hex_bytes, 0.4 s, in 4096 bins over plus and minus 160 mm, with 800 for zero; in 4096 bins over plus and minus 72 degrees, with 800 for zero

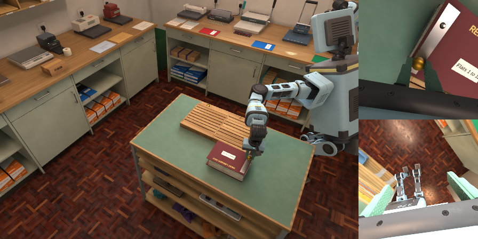R 1070 731 1653, 0 100 0, 90 0 44, 110. L 398 1071 818, 0 100 -1, -97 0 25, 24. Base. Camera 1166, 0 69 72, 100 0 0

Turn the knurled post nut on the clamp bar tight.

8008008008008008000008027FC8027FE806D4ADAB800800800
